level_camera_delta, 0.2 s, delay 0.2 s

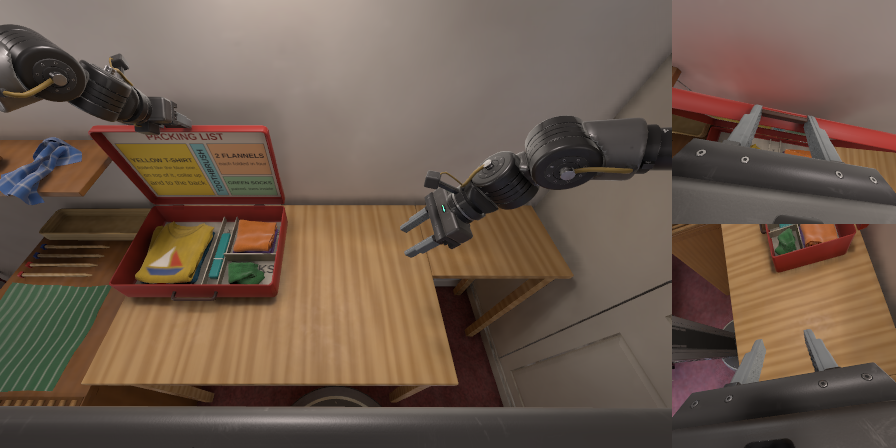R 158 470 326, -58 82 0, 1 0 100, 55. L -406 366 606, 0 70 71, 100 0 0, 60. Base. Head 0 52. Camera 770, 0 79 62, 100 0 0

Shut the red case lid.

R500500499500500500500 L499501466499500500494
